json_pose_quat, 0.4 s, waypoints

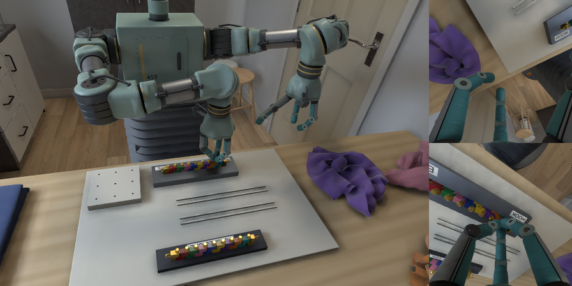R 423 104 69, 0 1 -100, 1 100 1, 0, tips 0 -6 147, 7 3 148, -5 4 146. L 427 334 162, 0 0 -100, -1 -100 0, 86, tips 0 111 126, 18 -10 146, -18 -10 147. Base. Camera 987 -84 584, -75 24 -62, 26 96 6
{"right": {"position": [0.423, 0.104, 0.069], "rotation": [0.001, 0.006, 1.000, 0.003], "gripper": 0.000, "thumb": [0.000, -0.006, 0.147], "index": [0.007, 0.003, 0.148], "middle": [-0.005, 0.004, 0.146]}, "left": {"position": [0.427, 0.334, 0.162], "rotation": [0.002, 1.000, -0.006, 0.000], "gripper": 0.086, "thumb": [0.000, 0.111, 0.126], "index": [0.018, -0.010, 0.146], "middle": [-0.018, -0.010, 0.147]}, "base": [0.000, 0.000, 0.000]}

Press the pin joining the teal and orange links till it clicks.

{"right": {"position": [0.422, 0.104, 0.078], "rotation": [0.000, 0.006, 1.000, 0.001], "thumb": [0.000, 0.001, 0.144], "index": [-0.003, -0.001, 0.142], "middle": [0.002, -0.002, 0.142]}, "left": {"position": [0.427, 0.335, 0.162], "thumb": [0.000, 0.113, 0.125], "index": [0.019, -0.010, 0.147], "middle": [-0.019, -0.010, 0.147]}}
